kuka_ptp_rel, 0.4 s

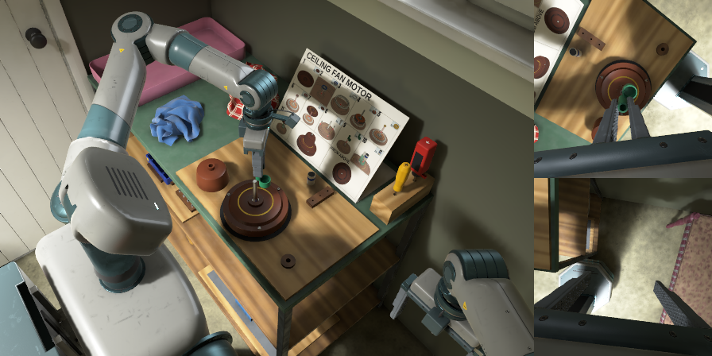R joints -30 125 36 127 -65 73 -127, 448 -336 245, 0 0 -100, 0 -100 0, 128. L joints 111 49 -101 125 -76 86 -154, 484 224 206, 0 0 -100, -74 -67 0, 19. Torso joints 661. Base. Camera 27 -390 1075, 40 51 -76, 79 -62 0

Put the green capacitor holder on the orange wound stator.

L: PTP_REL {A1 -2.27, A2 1.37, A3 -1.00, A4 1.86, A5 -2.97, A6 -1.30, A7 1.00}
L: GRIP(9.9)
